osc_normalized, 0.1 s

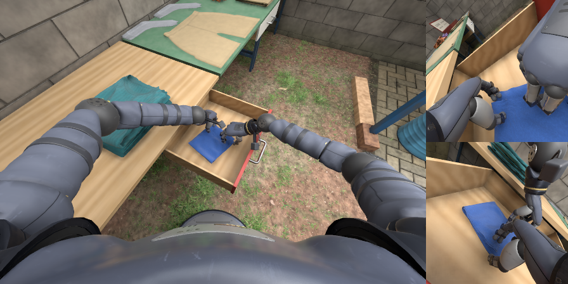R 513 -81 696, 3 10 -99, 30 95 10, 33, tips 15 23 124, 23 71 125, 7 71 125, -10 40 66, -22 39 60. L 597 12 698, -3 1 -100, -92 39 3, 32, tips 15 -23 124, 24 -70 125, 6 -71 125, -10 -40 66, -21 -39 60. Base. Head 0 60. Camera 117 0 1381, 50 0 -87, 0 -100 0

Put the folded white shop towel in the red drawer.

[0.000, 0.000, 0.000, 0.000, 0.000, 0.000, 0.31, 0.000, 0.000, 0.000, 0.000, 0.000, 0.000, 0.000, 0.000, 0.000, 0.000, 0.000, 0.000, 0.000, 0.000, 0.000, 0.000, 0.000, 0.000, 0.000, 0.000, 0.000, 0.32, 0.000, 0.000, 0.000, 0.000, 0.000, 0.000, 0.000, 0.000, 0.000, 0.000, 0.000, 0.000, 0.000, 0.000, 0.000, 0.000, 0.000, 0.000, 0.000, 0.000]
